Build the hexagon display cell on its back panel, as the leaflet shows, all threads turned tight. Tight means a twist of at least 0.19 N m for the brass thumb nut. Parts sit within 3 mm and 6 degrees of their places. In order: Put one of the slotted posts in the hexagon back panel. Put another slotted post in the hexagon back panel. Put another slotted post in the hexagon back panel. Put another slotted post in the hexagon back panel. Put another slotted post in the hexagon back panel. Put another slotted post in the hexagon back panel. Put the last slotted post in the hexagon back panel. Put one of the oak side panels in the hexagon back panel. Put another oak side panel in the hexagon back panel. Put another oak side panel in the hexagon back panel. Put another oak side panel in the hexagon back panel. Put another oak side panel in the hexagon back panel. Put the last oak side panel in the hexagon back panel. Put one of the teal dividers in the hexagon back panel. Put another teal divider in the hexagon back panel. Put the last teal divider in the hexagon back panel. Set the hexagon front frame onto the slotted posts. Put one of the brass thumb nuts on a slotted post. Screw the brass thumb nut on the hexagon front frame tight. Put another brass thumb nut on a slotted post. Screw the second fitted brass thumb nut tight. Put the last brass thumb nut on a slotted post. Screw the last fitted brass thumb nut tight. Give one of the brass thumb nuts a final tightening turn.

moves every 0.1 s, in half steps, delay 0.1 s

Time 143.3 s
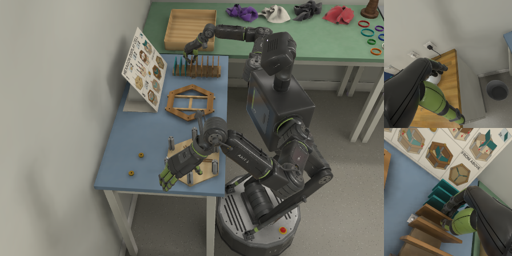C547 R487814673501600500400501508005t515537625i523556626m506558625r490540566l478539560e584763654 L484725411500600500596500527096t515512623i521394624m504394625r487393622l472396602e564725405

R501494499m500495500
R501476499t501506498i499497499m500500499
R500454497t501512497i499495499m500499498r500501498l501500498
R500432494t501512497r500500497e496496501
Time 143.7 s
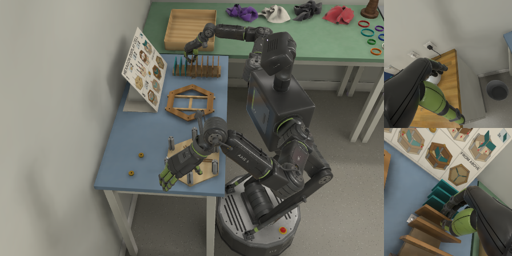C547 R487811673501600500400501508003t515537624i524555625m507555625r490540566l478539560e584762654 L484725411500600500596500527096t515512623i521394624m504394625r487393622l472396602e564725405

R499416487i499494498m499496498r500500497l501500497
R496408467t501508498r500500497
R492410443499500499500r500500497l501500498
R487428421r500500497l500500498
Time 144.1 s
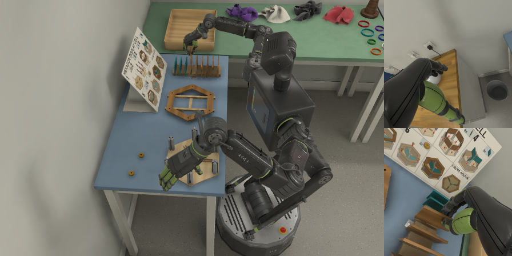C547 R487796670500600500400500508002t515538624i524554626m506556625r490540563l479540557e583761654 L484725411500600500596500527096t515512623i521394624m504394625r487393622l472396602e564725405

R486450405e487492504
R485470395r500500497l500500498e483498505
R483484391497500500500
R483494391r500501498l500501498
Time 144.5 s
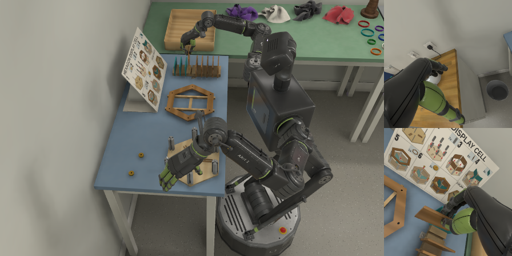C547 R484784650501600500400501508002t515538625i524554626m506556625r490540560l479540554e580758655 L484725411500600500596500527096t515512623i521394624m504394625r487393622l472396602e564725405

R483496391
R485500389
R485498389r499501499l500501498e435498507
R485498389497500500500e419502503
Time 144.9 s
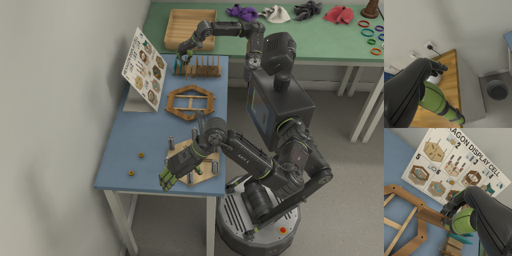C547 R480784626501600499400501508002t515538625i524554626m506556625r490541558l478541553e571755657 L484725411500600500596500527096t515512623i521394624m504394625r487393622l472396602e564725405

R483498391
R483498391497498500500t502509497i499494498r500501499
R485498389
R485498389
